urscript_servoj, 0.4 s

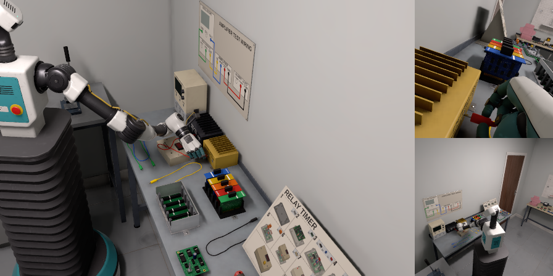R joints -15 52 68 8 -95 154, 123 -742 27, -10 -47 -87, -88 -36 30, 1, tips 17 35 106, 19 57 108, 7 45 66, -10 42 58, -21 41 53. Torso joints 451. Base. Camera -1359 -787 1207, 81 2 -58, 4 -100 3
servoj([-0.2644, 0.8991, 1.1832, 0.1449, -1.6651, 2.6872])
rq_move(252)
set_thumb([0.017, 0.035, 0.106])
set_index([0.019, 0.057, 0.108])
set_middle([0.007, 0.045, 0.066])
set_ring([-0.010, 0.042, 0.058])
set_little([-0.021, 0.041, 0.053])
set_torso([0.451])
set_base([0.000, 0.000, 0.0000])

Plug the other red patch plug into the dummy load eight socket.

servoj([-0.2427, 0.8940, 1.1560, 0.1319, -1.6532, 2.6718])
rq_move(255)
set_thumb([0.021, 0.051, 0.097])
set_index([0.022, 0.042, 0.099])
set_middle([0.007, 0.044, 0.065])
set_ring([-0.010, 0.043, 0.057])
set_little([-0.021, 0.041, 0.052])
